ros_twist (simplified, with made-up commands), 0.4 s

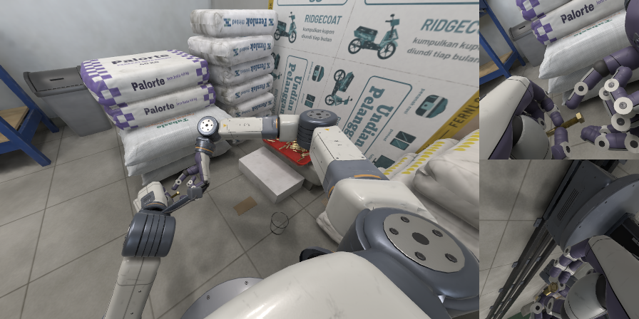R 467 -40 414, -10 96 -25, -74 -24 -63, 24, tips 14 27 125, 24 67 125, 7 66 125, -10 40 66, -22 39 59. L 471 -2 401, 37 -20 -91, -92 -18 -34, 0, tips 18 -34 107, 20 -50 107, 7 -45 63, -10 -43 56, -22 -41 51. Base. Head -32 44. Camera 120 -43 834, 61 -38 -69, -53 -85 0

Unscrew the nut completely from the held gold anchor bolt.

right_twist: {linear: {x: -0.002, y: 0.000, z: 0.000}, angular: {x: -0.20, y: 1.93, z: -0.51}}
right_gripper: {position: 0.024}
right_thumb: {thumb_x: 0.000, thumb_y: 0.000, thumb_z: 0.000}
right_index: {index_x: 0.000, index_y: 0.000, index_z: 0.000}
right_middle: {middle_x: 0.000, middle_y: 0.000, middle_z: 0.000}
right_ring: {ring_x: 0.000, ring_y: 0.000, ring_z: 0.000}
right_little: {little_x: 0.000, little_y: 0.000, little_z: 0.000}
left_twist: {linear: {x: 0.000, y: 0.000, z: 0.000}, angular: {x: 0.00, y: 0.00, z: 0.00}}
left_gripper: {position: 0.000}
left_thumb: {thumb_x: 0.000, thumb_y: 0.000, thumb_z: 0.000}
left_index: {index_x: 0.000, index_y: 0.000, index_z: 0.000}
left_middle: {middle_x: 0.000, middle_y: 0.000, middle_z: 0.000}
left_ring: {ring_x: 0.000, ring_y: 0.000, ring_z: 0.000}
left_little: {little_x: 0.000, little_y: 0.000, little_z: 0.000}
cmd_vel: {linear: {x: 0.000, y: 0.000}, angular: {z: 0.000}}
head: {pan: 0.00, tilt: 0.00}
